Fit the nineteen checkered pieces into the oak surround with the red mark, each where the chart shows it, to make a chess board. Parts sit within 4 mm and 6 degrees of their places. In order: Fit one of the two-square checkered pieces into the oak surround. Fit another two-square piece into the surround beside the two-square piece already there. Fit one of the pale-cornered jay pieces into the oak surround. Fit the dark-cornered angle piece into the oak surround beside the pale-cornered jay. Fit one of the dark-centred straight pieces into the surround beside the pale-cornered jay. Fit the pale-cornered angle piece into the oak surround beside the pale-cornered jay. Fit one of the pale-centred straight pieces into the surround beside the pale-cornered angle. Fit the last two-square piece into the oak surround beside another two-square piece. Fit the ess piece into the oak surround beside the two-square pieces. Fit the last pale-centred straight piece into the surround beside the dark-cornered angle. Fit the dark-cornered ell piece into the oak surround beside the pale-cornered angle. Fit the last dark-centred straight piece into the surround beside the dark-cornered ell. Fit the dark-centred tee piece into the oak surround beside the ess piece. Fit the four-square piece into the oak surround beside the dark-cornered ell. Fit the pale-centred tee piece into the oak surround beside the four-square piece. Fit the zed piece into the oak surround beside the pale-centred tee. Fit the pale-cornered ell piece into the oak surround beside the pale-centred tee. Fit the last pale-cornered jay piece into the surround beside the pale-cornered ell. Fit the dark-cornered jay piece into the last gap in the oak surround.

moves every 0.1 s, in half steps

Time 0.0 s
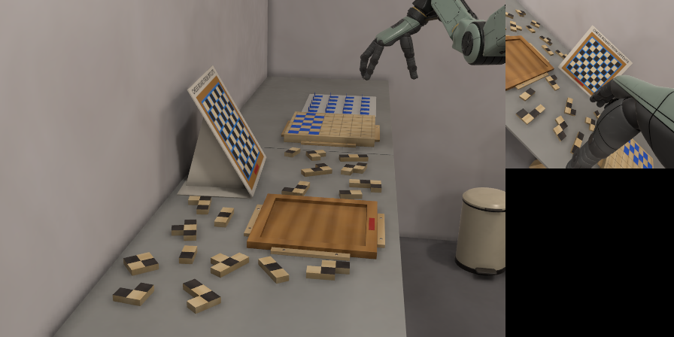C520 R599590698500600500400500498115t519487648i527625649m505626650r484626645e639556622

hold
Rm500498500
Ri497500500m500477498r500488501
Ri495500500m501448482r500451492
Ri493500499m502436455r502430465
Rm502454450r503441438
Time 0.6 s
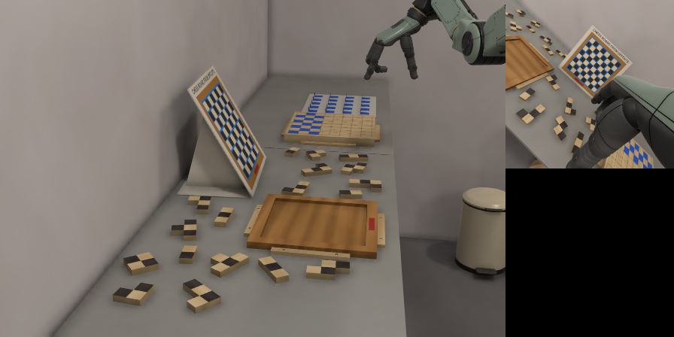C520 R599590698500600500400500498086t519487647i521622649m506562618r484562623e639556622

Rm502481465r503473445
Rr501495471
Rm500499492r500500491
Ri500501500
R496508495t500503501i500497500m500500496r500500499
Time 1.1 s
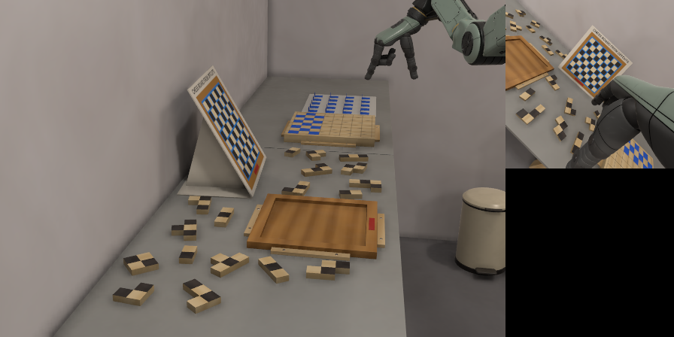C520 R599590698500600500400500498081t520487648i520621650m508552591r487548580e639556622

R490520486t500507501i500494500
R481540471t500510501i500491500
R468560453t500511500i500490500
R458576439t500510500i500495500
R454582432500502500500t500505500i500495500
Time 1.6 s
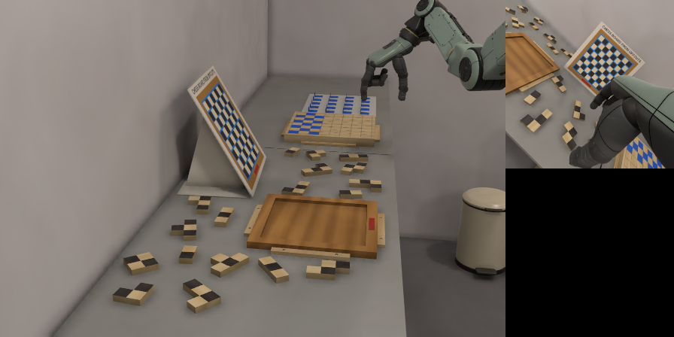C520 R593603689500600500400500498061t520501649i520608650m508553590r487548580e636570613

R450584427t500505500
R450584427t500504500i500496500
R452584428t500515500i500486500m500500497r500501497
R452584428t500502500i499500500m500499500r500500501
R450584427t500498500m500500501r500500501
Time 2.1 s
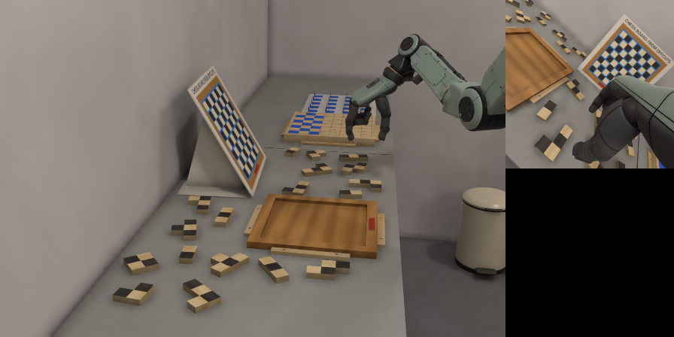C520 R578629667500600500400500499047t520511649i519601650m508552589r487548579e631588593

R450584427
R454582432500502500500
R458580439
R467564452
R479542470
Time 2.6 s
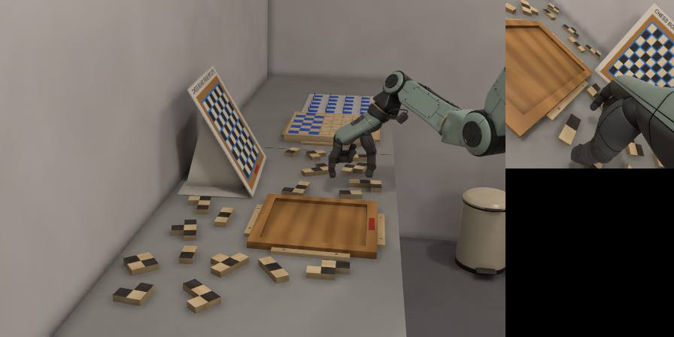C520 R566649650501600500400501499053t520507649i519605650m508553590r487548580e630597578

R489522483
R497508493
hold
hold
R500502500
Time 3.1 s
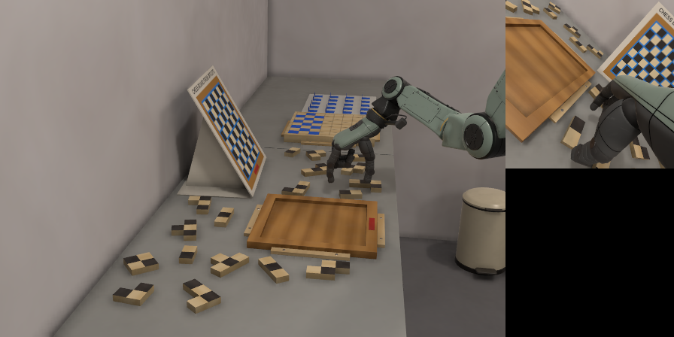C520 R566651649500600500400500499053t520507649i519605650m508553590r487548580e630598576

R500508500
R500516500
R500522500
R500526500
R500526500
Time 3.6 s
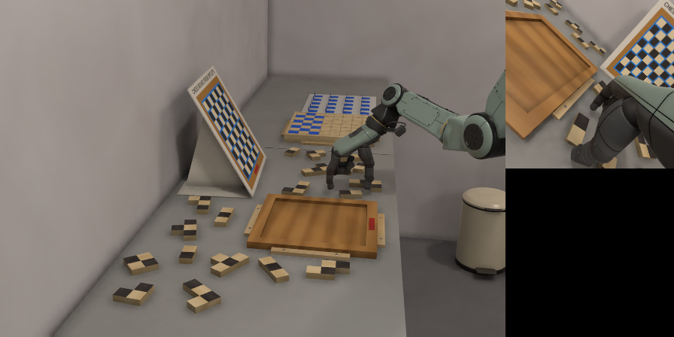C520 R566656649500600500400500499053t520507649i519605650m508553590r487548580e630598576

R501522498
R500516500
R500510500
R500504500
hold
hold
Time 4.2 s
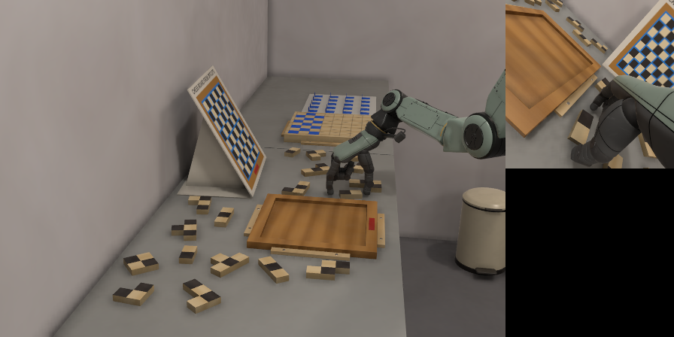C520 R566660649500600500400500499053t520507649i519605650m508553590r487548580e630598576

R500504500
R500508500
hold
R501504498500500500500
Ri501501500
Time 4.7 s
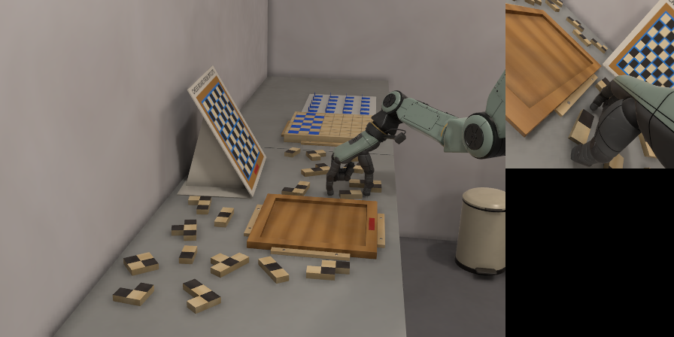C520 R566660649500600500400500499053t520507649i519605650m508553590r487548580e630598576

hold
Rt500502500i501499500
R500498500t499500500i500499500
R500494500t500509500i501491500m500500498r500500498
Rt500518499i501482499m500499496r500500496
Rt501525498i502476498
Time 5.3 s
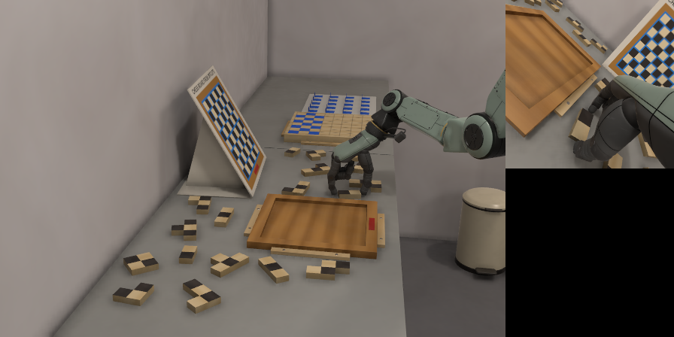C520 R566660649500600500400500499035t520518649i520593650m508552587r487549577e630598576

Rt500496500i499503500m500500502r500500502
Rt500497500i499501500m500500503r500500503
Rm500501502r500500502
Rt500502500i500496500
Rt500509499i501490499m500500498r500500498
Rt500503500i500498500m500500501r500500501
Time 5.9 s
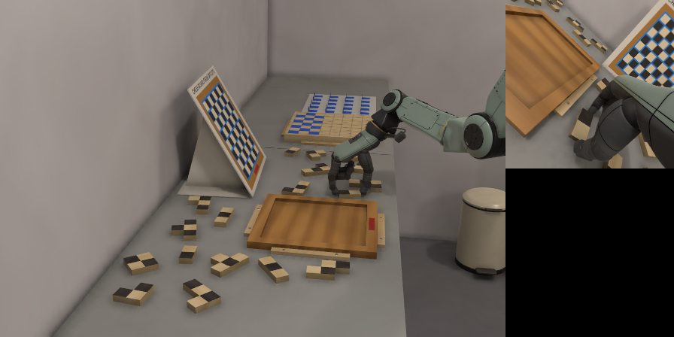C520 R566660649500600500400500499037t520517649i520592650m508553589r487548579e630598576

Rt500506500i500496500m500500501r500500501
Rt501514499i501487499m500500498r500500498
Rt502522496i503478496m500500496
Rt502523496i503477496r500500496
Rt502524496i503476495m500500496r500500497
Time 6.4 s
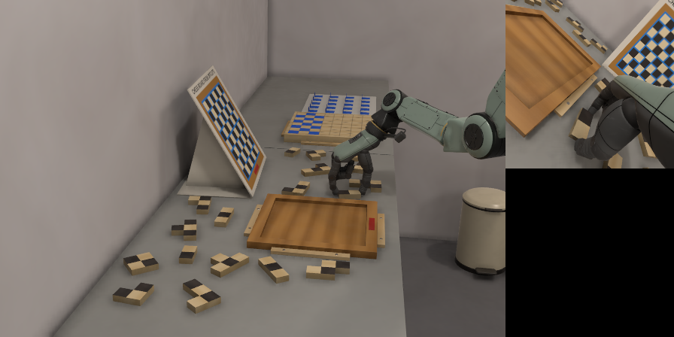C520 R566660649500600500400500499034t520519649i520592650m508553586r487548577e630598576

R499498497m500500496r500500497
R499492497m500500496r500500497
R500488500m500500496r500501497
R500482500
R500478500m500500497r500501497
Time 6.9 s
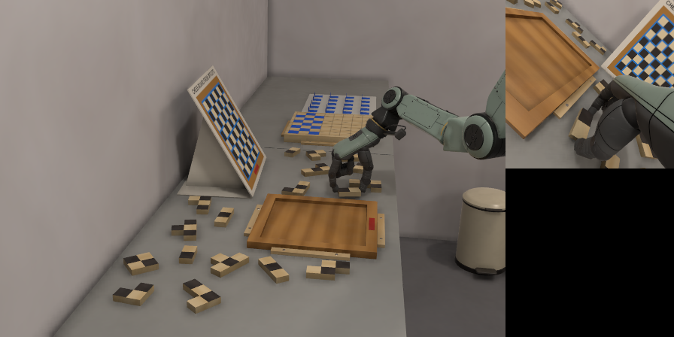C520 R566657649500600500400500499034t520519649i520591650m508553580r487549571e630598575

R500480500m500501497r500501497
R500484500
R500490500
Rm500501499r500502499
hold
hold
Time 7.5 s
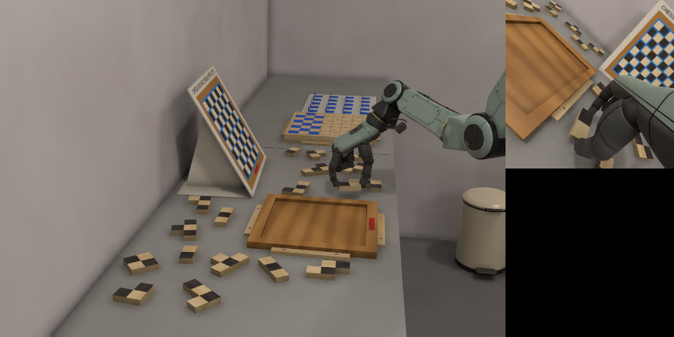C520 R566653649500600500400500499035t520519649i520591650m508554576r486552568e630598576

R500488500
R500476500500504500500
R501468503500514500500
R498466506500528500500
R495478511500542500500
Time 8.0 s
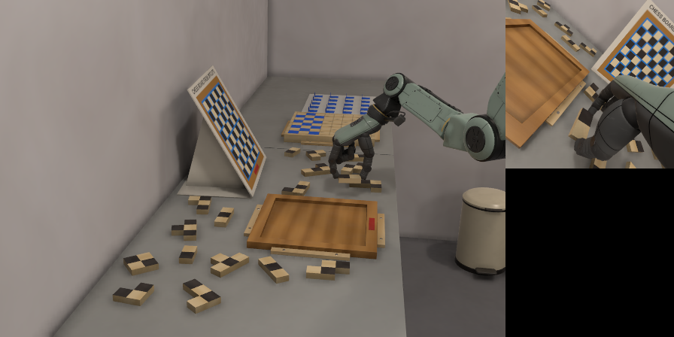C520 R566648650500600500400500507035t520519649i520591650m508554576r486552568e630599573

R496492514500554500500
R496498514500562500500
R495498516502566501500
R495500516502566501500
R493502514500564500500
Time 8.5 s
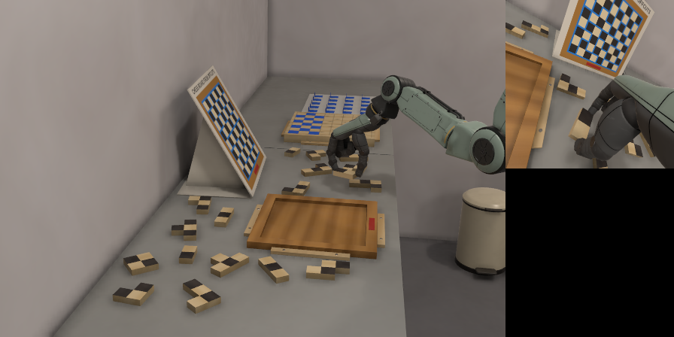C520 R564646654499600499423500564035t520519649i520591650m508554576r486552568e631603564

R494502517501562498500
R495506516503560499500
R496522514503554499500
R496542509501546498500
R496544507501530498500
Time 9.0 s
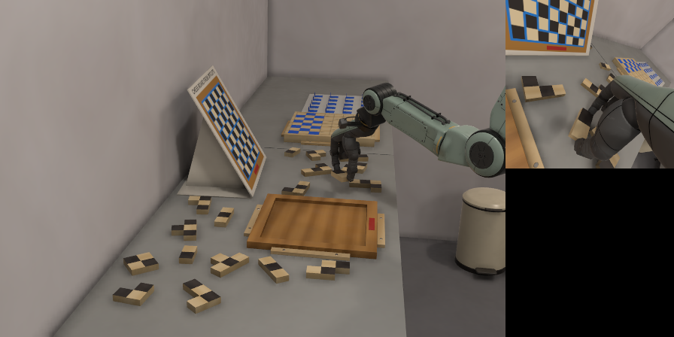C520 R563651658499600499466500594035t520519649i520591650m508554576r486552568e627603562

R498534503501516498500
R501518503
hold
hold
R500508500
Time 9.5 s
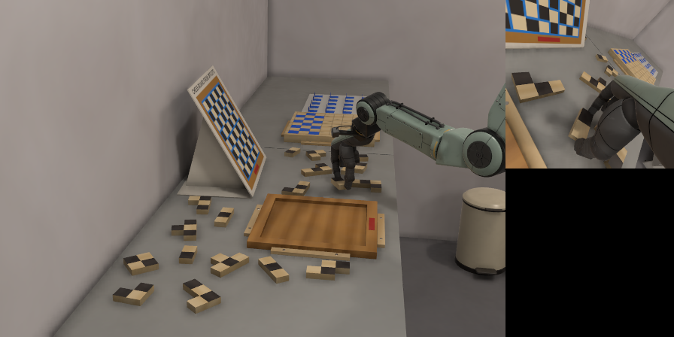C520 R563656659500600500473500596035t520519649i520591650m508554576r486552568e627603562

R498518499
R500518500
R500514500502500501500
R500508500
R500504500
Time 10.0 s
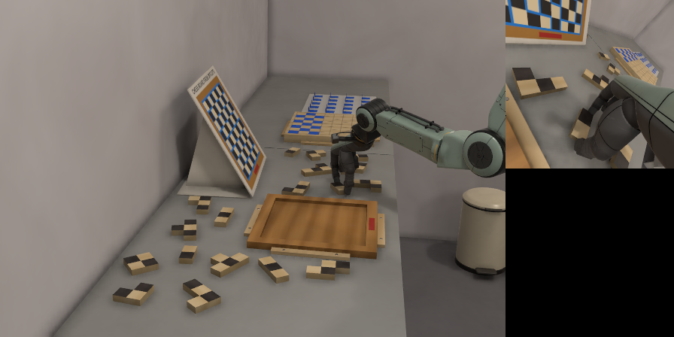C520 R563659659500600500473499596035t520519649i520591650m508554576r486552568e627603562

R500502500
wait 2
Rt500512498i501488498
Rt501500500i500499500
Rt500499500i500501500
hold
Rt500499500i500501500
hold
Rt500496500i500505500m500500501r500500501
Rt500496500i501506500m500499506r500498505
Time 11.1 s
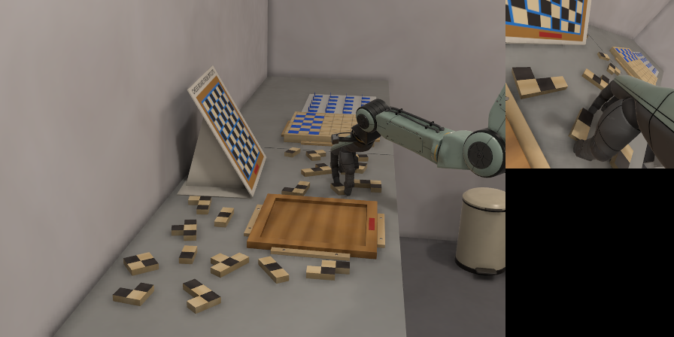C520 R563660659499600501473499596040t520516649i519595650m508554576r486552568e627603562

Ri500504500m500500507r500499506
Rt500499500i500501500m500500507r500499506
Rm500500506r500499506
Rm500499505r500498505
Rt500501500m500499504r500498504
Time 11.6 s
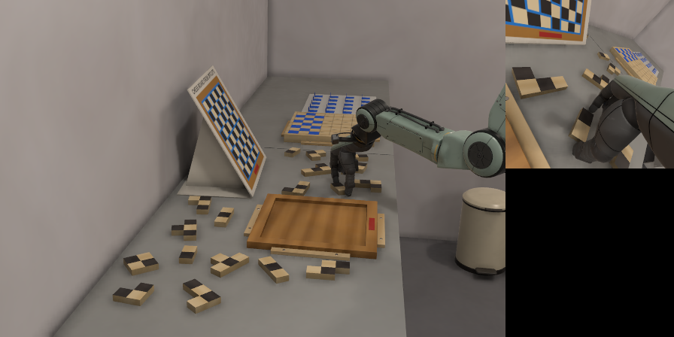C520 R563660659499600501473499596045t520513649i519599650m508553587r487549577e627603562

R500498500m500499503
R500490500
R500480500
R501468498
R500454500
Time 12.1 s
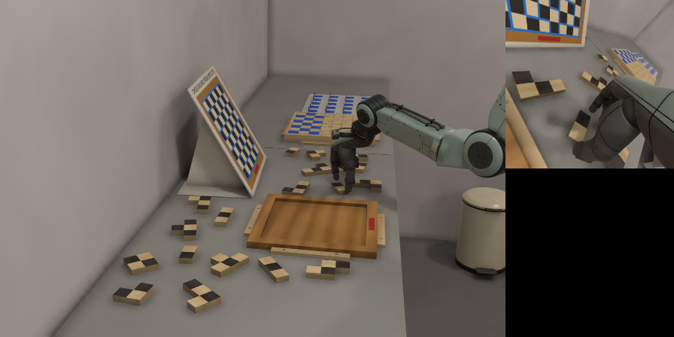C520 R563655659499600501473499596043t520513649i519599650m508552590r487548579e627603562

R500450500
R500456500
R500470500
hold
hold
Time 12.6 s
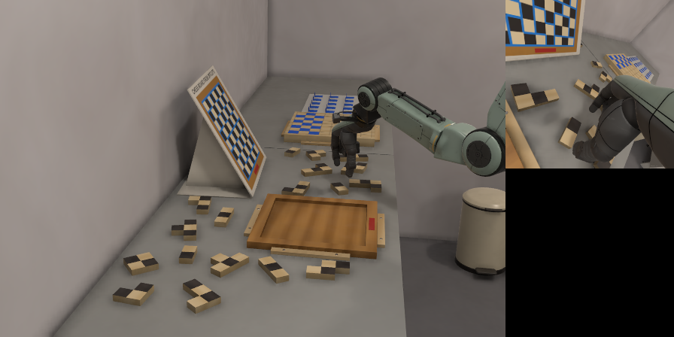C520 R563646659499600501473499596043t520513649i519599650m508552590r487548579e626603562

R500500500
hold
Rt500499500i500501500
Rt500494501i500508501
Rt500485501i500517501
Rt500480500i500521499
Rt500481498i501516498
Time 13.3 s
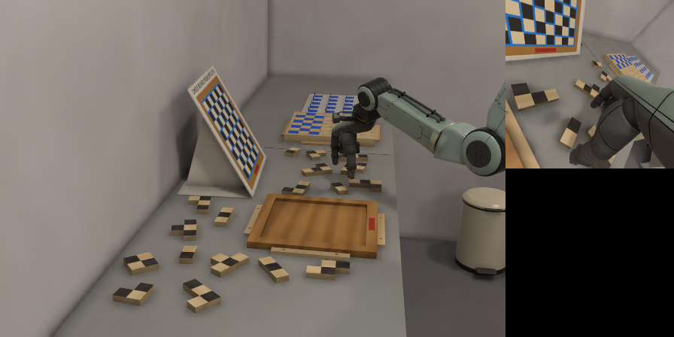C520 R563646659499600501473499596067t520499650i519617651m508552590r487548579e626603562

Ri501509498
Ri500503499
hold
hold
R500500500500492500500t500503501i500497501
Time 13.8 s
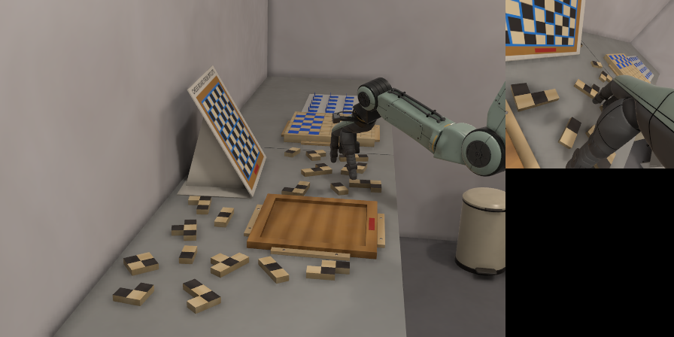C520 R563646659499600501473499596082t520488648i520625648m508552590r487548579e626603562

R498500499500482500500t500506501i500494502
R498500499500468500500t500509501i500491501
R498498499500454500500t500510500i500490500
R498498499502444501500t500510500i500490500
R498500499502440501500t500510500i500490500
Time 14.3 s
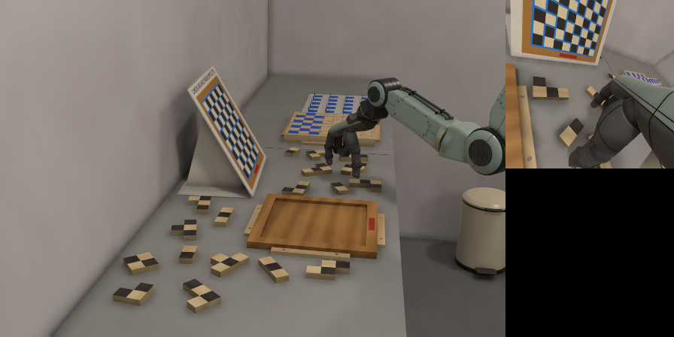C520 R562646659500600501441499581062t520501649i520611650m508552590r487548579e629603564

R498500499501440503500t500510499i500490499
R498500499499440502500t500510495i500489493
R498500499499438502500t500510489i501490488
R497500501499436502500t501510484i502491484
R497502501499434502500i502492487
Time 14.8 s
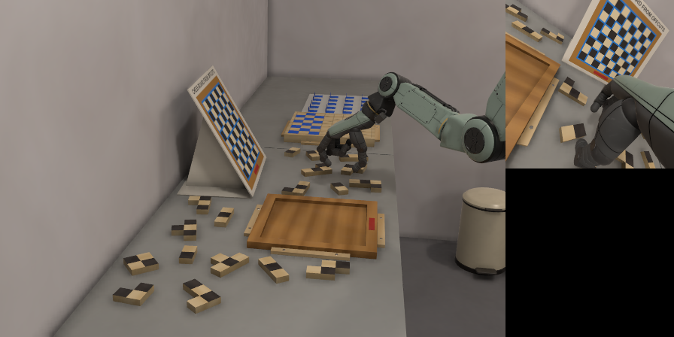C520 R561646658498600501406498534036t521518638i521593637m508552590r487548579e629599574

R498506499499432502500t501506491i501496493
R498520499499438502500t501506496i500496498
R497538501499448502500t501505497i501496500
R498544499497458501500i500497500
R499536497497470501500
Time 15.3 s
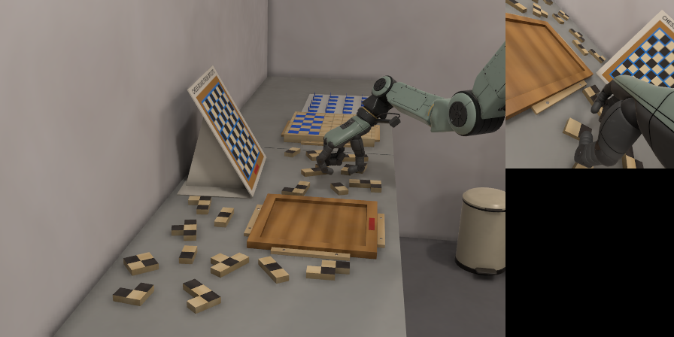C520 R561652658497600500401497484024t522526629i523586631m508552590r487548579e624588591

R501524498500482500500t500502500i500498500
R501512498t499500500i500499500
R500502500500498500500t500504499i501495498m500500498r500500499
Rt500501500i500499500m500501500r500500501
Rt500502500i500498500m500500499r500501500
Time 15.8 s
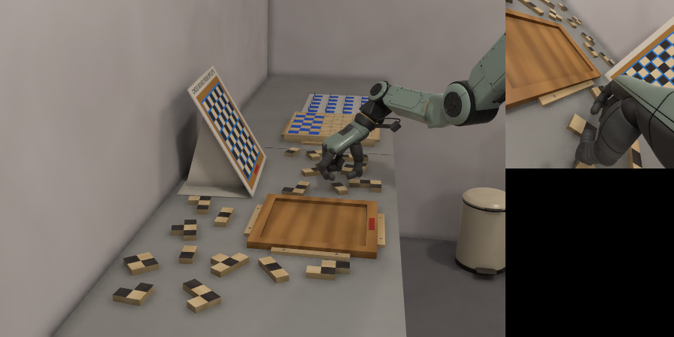C520 R561657658497600499404496472019t522529628i523582630m508553589r487548579e623585594

Rt501505499i501495499m500500497r500501497
Rt500501500i500501500m500500501r500500501
Rm500500502r500499501
hold
R500504500
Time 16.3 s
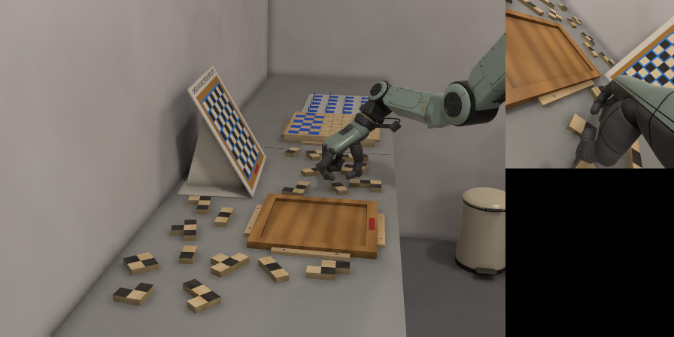C520 R561657658497600499404496472018t522531628i523583630m508553590r487548580e623585594

R500514500t500499500
R500520500
R498522499
R498518499t500502500i500498500
R500512500m500500499
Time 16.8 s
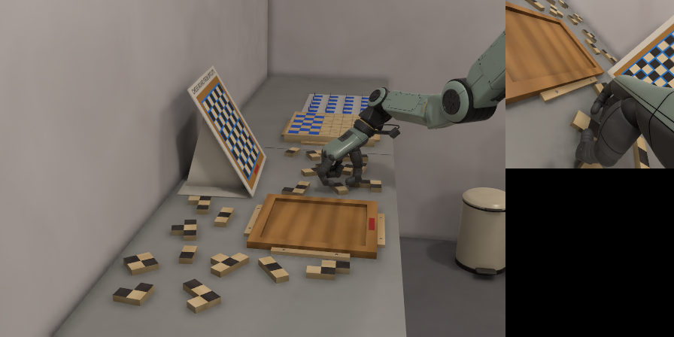C520 R560662658497600499404496472019t522530628i523583630m508553590r487548580e622584595

R500508500t500500501i500500501m500499500
Rt500501500i500498500m500500499
Rt501505498i501494498m500500497r500501497
Rt500501500i500498500m500500501r500501500
Rt500503501i500497501m500500501r500500501
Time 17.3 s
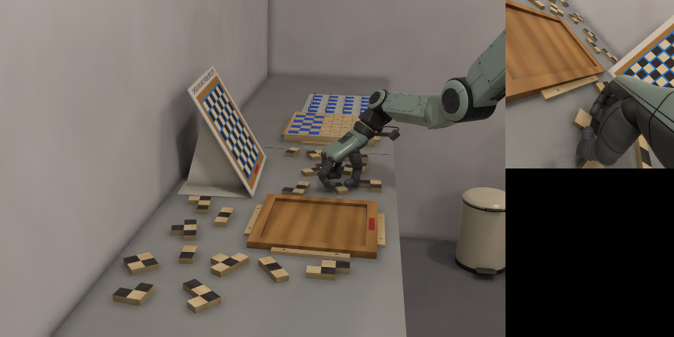C520 R560663658497600499404496472013t523533628i523578630m508552589r487549579e622583596

Rt500499500i500500501
Rt500506498i501493497m500500498r500500498
Rt501512495i502488494m500500496r500500496
Rt501514495i502486494
Rt501515494m500500496r500500497
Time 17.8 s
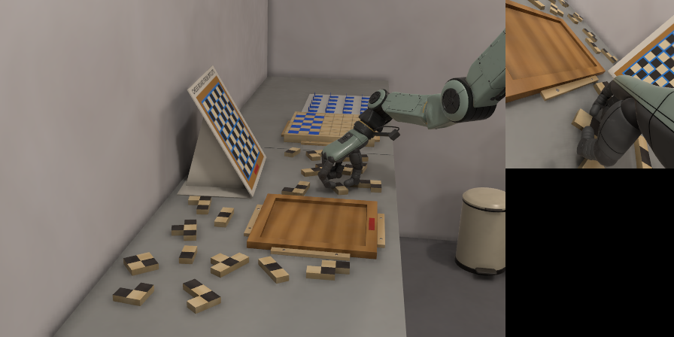C520 R560662658497600499404496472011t522534629i523577630m508552585r487549576e622583596

Rm500500496r500500497
Ri503485493m500500496r500500497
R500496500m500500496r500501497
R500490500m500500496r500501497
R500484500
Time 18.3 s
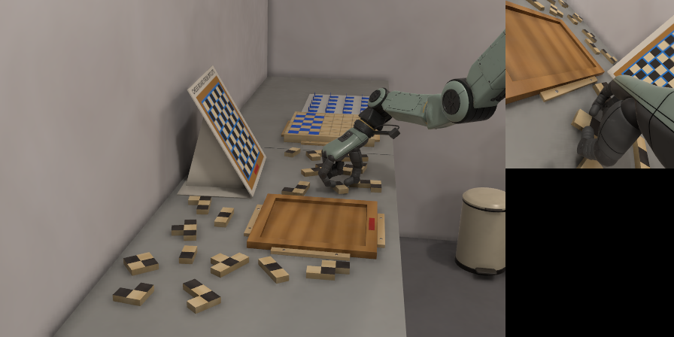C520 R560661658497600499404496472011t522535629i524577631m508552579r487550571e622584595

R501478498m500501497r500501497
R501478498
R500482500
R499490502i502486493m500501499r500501498
R499496502
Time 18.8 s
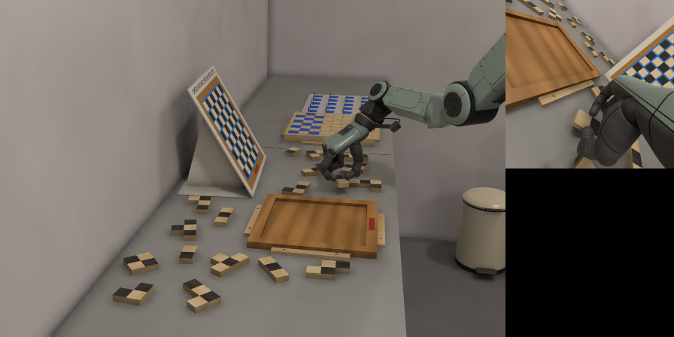C520 R560657658497600499404496472012t522535629i524577631m508554576r486551568e623585594

hold
hold
R492488487500502500500
R481478474500506500500
R468478450501510498500
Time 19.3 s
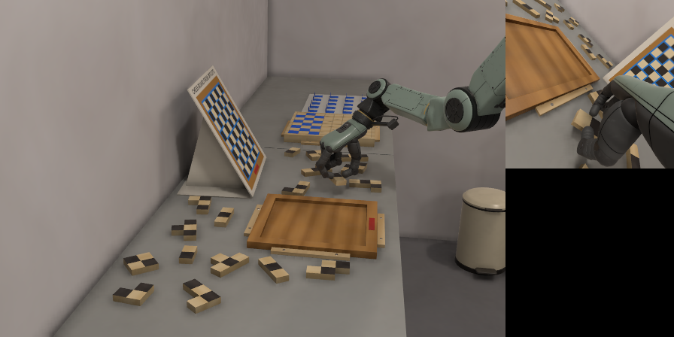C520 R558653654497600499403497476012t522534630i523577631m508554576r486551567e623588591

R453480429501512498500
R441488411500514500500
R433496401498518499500
R431500398498518499500
R431500398501518498500
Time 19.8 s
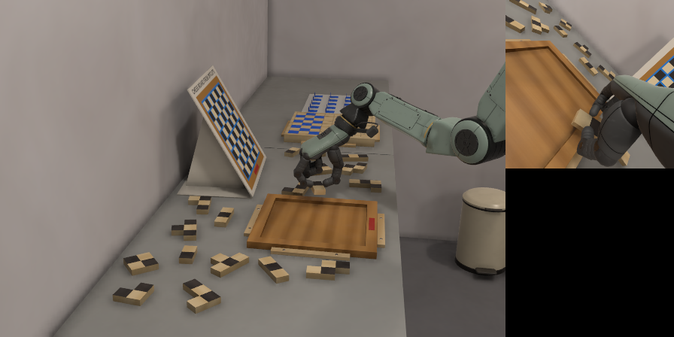C520 R540651629499600500400499491012t522534630i523577631m508554576r486551567e622599570

R431502398500518500500
R431502398500518500500
R432500399500518500500
R431500400500518500500
R431500400498518499500
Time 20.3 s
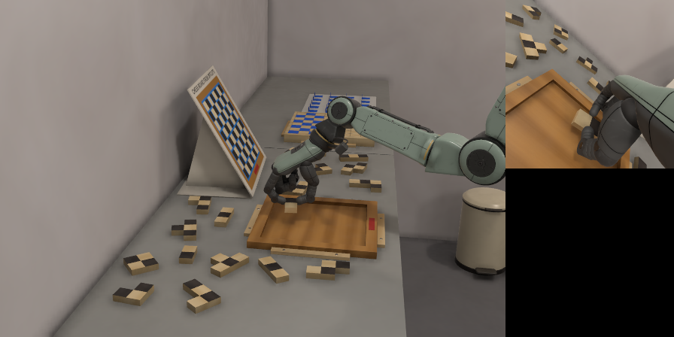C520 R523651603500600500400500507012t522534630i523577631m508554576r486551567e621604554

R434500404498518499500
R444506418500514500500
R458512437499510502500
R476516463499508502500
R490518486
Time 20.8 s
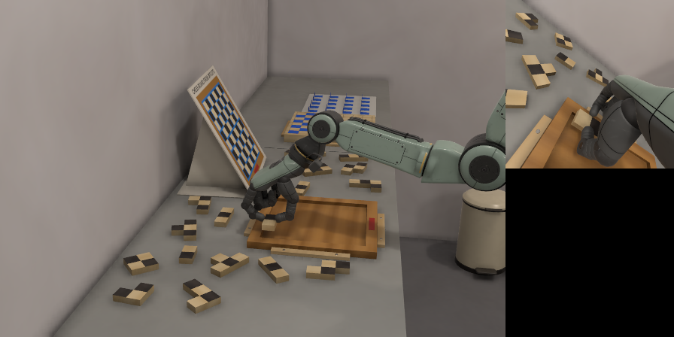C520 R510654584501600500402501520012t522534630i523577631m508554576r486551567e618604547

R498512496
hold
hold
R498502499500498500500
R498506499
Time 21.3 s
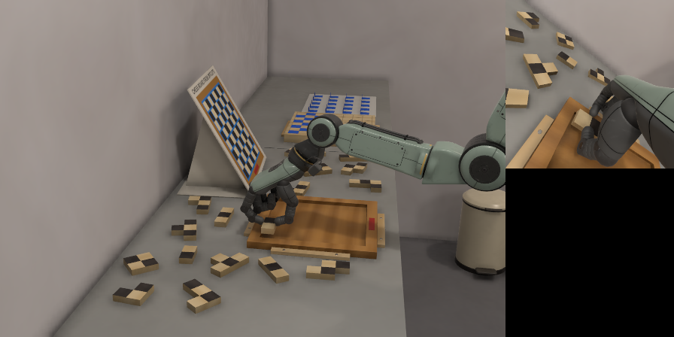C520 R510656583501600500402501519012t522534630i523577631m508554576r486551567e618604547

R499506502500498500500
R500506500t502515492i503486494
R500508500
R501510498
R500512500
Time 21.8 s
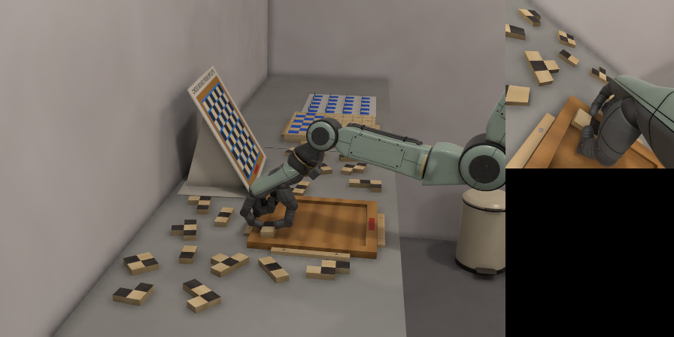C520 R510658583501600500402501519012t523535629i524578632m508554576r486551567e618604547

R500512500
R500510500
R500508500
R498504499
R497502498
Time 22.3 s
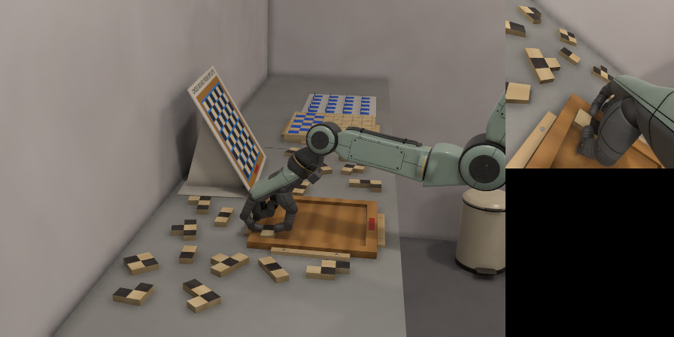C520 R509660583501600500402501519012t523535629i524578632m508554576r486551567e618604547

R495502497
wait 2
Rt501511495i501489495
Rt500504498i500496498
Rt500499500i500501500
hold
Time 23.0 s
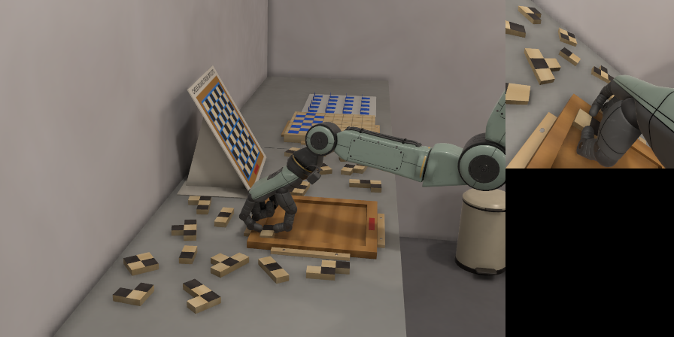C520 R509660583501600500402501519013t523534629i524577631m508554576r486551567e617604547

Rt500499500
R498500499t500498500i500502500
Rt501496500i500504500
Rt500495500i499506500m500499504r500499504
Rt500497500i499504499m500498508r500499506
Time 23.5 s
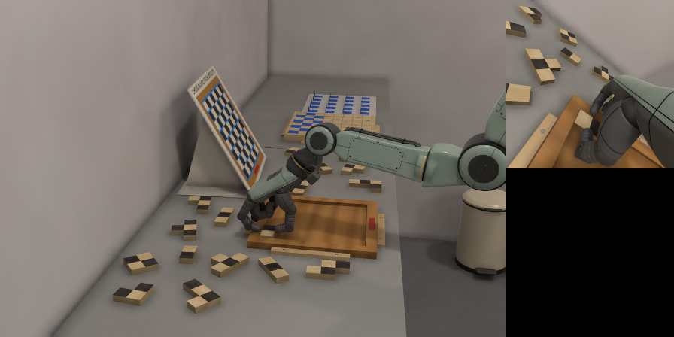C520 R509660582501600500402501519020t523529629i524583631m508553578r487551569e617604547

Rt499500500i499502499m500498509r500499507
Rt499501500m500500507r500499507
Rm500500505r500499506
Rm500500504r500499504
R500498500r500499502
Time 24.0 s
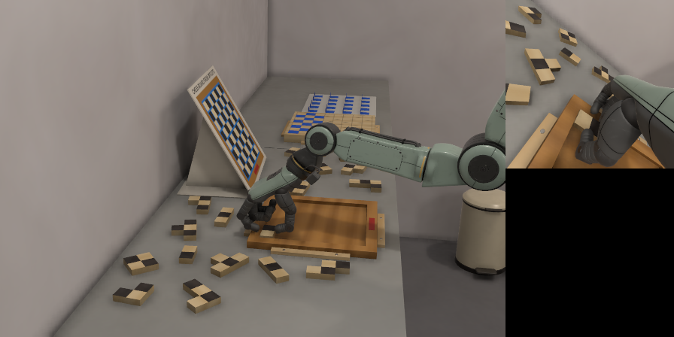C520 R509660583501600500402501519019t522530629i523583630m508552589r487549579e617604547

R500496500
R498486499r500500501
R492474495
R472464484500498500500
R450460474
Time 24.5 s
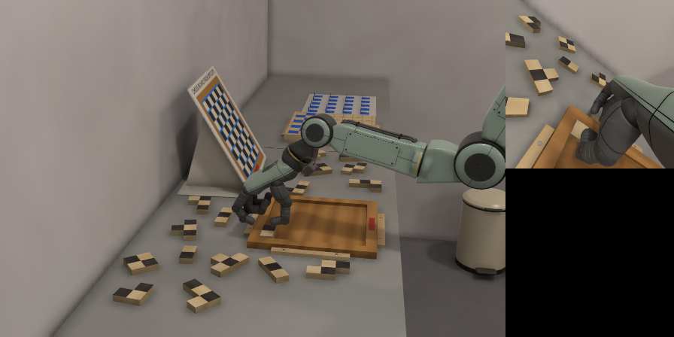C520 R506655581500600500402501518019t522530629i523583630m508552589r487549580e615603547

R422472461501496503500
R401490450501494503500
R393498445501494503500
R390500445501494506500
R404506449501494506500
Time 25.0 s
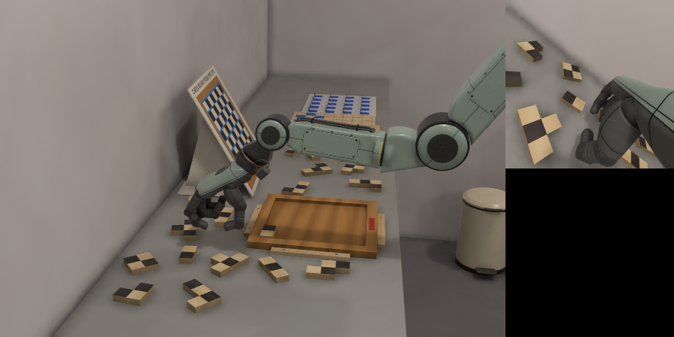C520 R477652566498600500401498513019t522530629i523584630m508552589r487549580e594593547

R419514456
R438520467499498504500
R457522479499498504500
R477518487501498503500
hold
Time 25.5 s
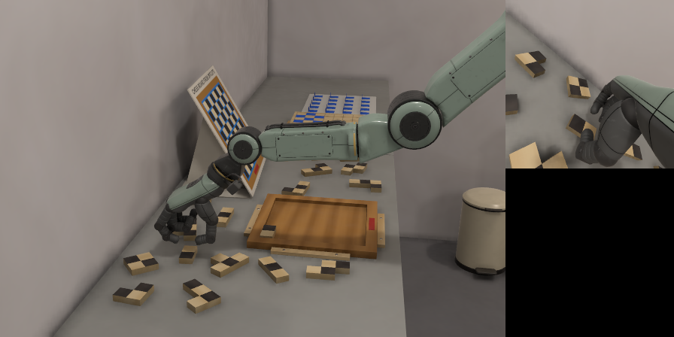C520 R464656559497600501401497510019t522530629i523584630m508552589r487549580e579582546

R500502500
hold
hold
R502508501
R502518501
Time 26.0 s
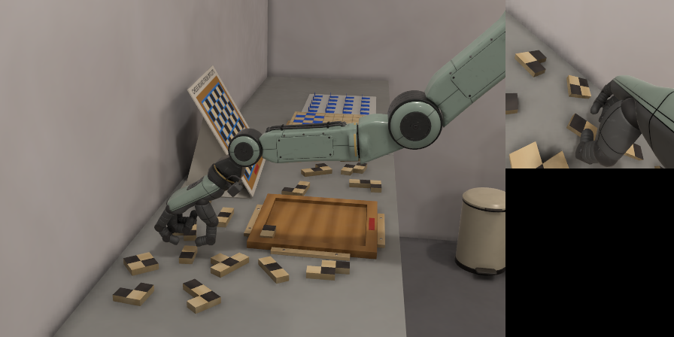C520 R464657559497600501401496510019t522530629i523584630m508552589r487549580e579582546

R500522500
R499520502
R500516500i500499500
R500512500t500504499i500496499m500500499r500500499
R500508500t500501500i500498500m500501500r500499500
